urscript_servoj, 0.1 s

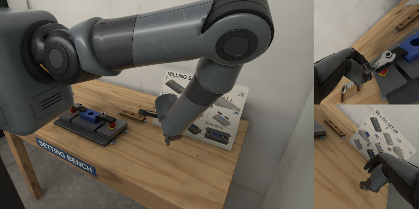R joints -12 110 -49 133 -20 -29 118, 360 -341 139, 0 0 -100, 100 0 0, 39, tips 17 19 123, 26 75 125, 6 74 125, -13 40 67. L joints -7 56 -27 117 20 -48 38, 493 297 103, 3 2 -100, -99 14 -3, 14, tips 17 -31 123, 25 -61 125, 6 -61 124, -14 -43 56. Torso joints 856. Base. Camera -250 -511 637, 82 31 -49, 36 -93 2
servoj([-0.2038, 1.9262, -0.8627, 2.3202, -0.3573, -0.5041, 2.0673]) # right
rq_move(152) # right
set_thumb([0.017, 0.019, 0.123]) # right
set_index([0.026, 0.075, 0.125]) # right
set_middle([0.006, 0.074, 0.125]) # right
set_ring([-0.013, 0.040, 0.067]) # right
servoj([-0.1173, 0.9836, -0.4630, 2.0442, 0.3499, -0.8384, 0.6636]) # left
rq_move(217) # left
set_thumb([0.017, -0.031, 0.123]) # left
set_index([0.025, -0.061, 0.125]) # left
set_middle([0.006, -0.061, 0.124]) # left
set_ring([-0.014, -0.043, 0.056]) # left
set_torso([0.856])
set_base([0.000, 0.000, 0.0000])

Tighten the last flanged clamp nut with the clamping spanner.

servoj([-0.2041, 1.9267, -0.8630, 2.3188, -0.3593, -0.5024, 2.0696]) # right
rq_move(151) # right
set_thumb([0.017, 0.019, 0.124]) # right
set_index([0.026, 0.075, 0.124]) # right
set_ring([-0.013, 0.040, 0.066]) # right
servoj([-0.0066, 1.0872, -0.5312, 1.9925, 0.5905, -0.7139, 0.4441]) # left
rq_move(255) # left
set_thumb([0.019, -0.046, 0.118]) # left
set_index([0.024, -0.053, 0.121]) # left
set_middle([0.006, -0.055, 0.122]) # left
set_ring([-0.013, -0.043, 0.056]) # left
set_base([0.000, 0.000, -0.0002])
